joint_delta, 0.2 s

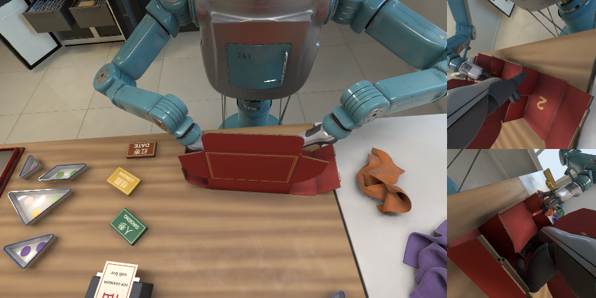R joints 69 42 -59 112 73 -70 -37, 510 -115 37, 28 -9 -96, -2 100 -10, 0, tips 18 37 106, 19 51 107, 7 45 63. L joints 86 51 -75 118 82 -66 -47, 495 146 62, 40 13 -91, 21 95 23, 0, tips 67 -94 81, 23 -80 105, 5 -86 111. Torso joints 185. Base. Camera 808 -10 633, -52 -11 -84, -10 99 -7

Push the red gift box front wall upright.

R501499500497501498499500t499511494i503488492m500499501 L500489488495480488520500t490493496i503497501m498501503 B500500500
